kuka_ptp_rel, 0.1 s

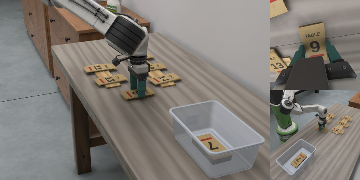R joints 64 73 -127 129 52 -75 76, 675 -20 823, 0 0 -100, 0 -100 0, 66. Torso joints 485. Base. Camera 112 -1283 1498, 36 82 -44, 92 -40 0

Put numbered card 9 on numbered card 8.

PTP_REL {A1 -0.02, A2 -0.20, A3 -0.18, A4 -0.14, A5 -0.24, A6 0.05, A7 0.03}
GRIP(75.5)
